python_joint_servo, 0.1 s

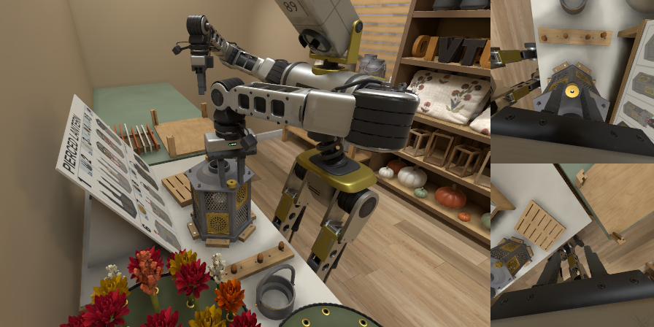R joints 127 81 -95 119 -68 114 -108, 307 -349 313, 0 0 -100, -48 -88 0, 45. L joints 104 32 -97 104 -79 88 -32, 414 94 199, 0 0 -100, 97 -23 0, 33. Torso joints 423. Base. Camera 654 588 546, -43 -76 -48, -87 49 0
right.servo_j([2.225, 1.410, -1.661, 2.079, -1.184, 1.993, -1.891])
right.gripper.move(0.045)
left.servo_j([1.810, 0.551, -1.694, 1.823, -1.371, 1.530, -0.550])
left.gripper.move(0.033)
torso.move(0.423)
base.move(0.000, 0.000, 0.000)

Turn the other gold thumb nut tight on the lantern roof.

left.servo_j([1.837, 0.550, -1.722, 1.828, -1.359, 1.508, -0.036])
